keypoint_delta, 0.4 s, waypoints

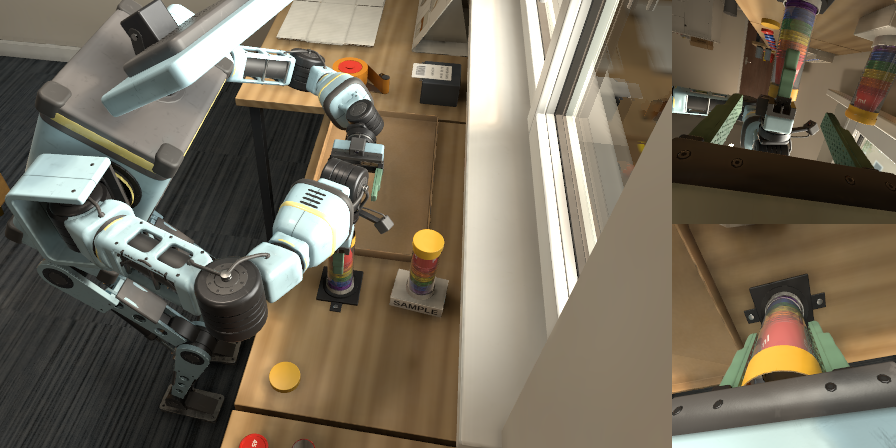R 9 902 751, -2 100 0, -17 -1 -99, 55. L 30 840 878, -18 18 -97, 98 0 -18, 90. Base. Camera 1002, 0 73 68, 100 0 0

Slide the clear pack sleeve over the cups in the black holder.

R500502499499501496501501505 L500500500 B500500500
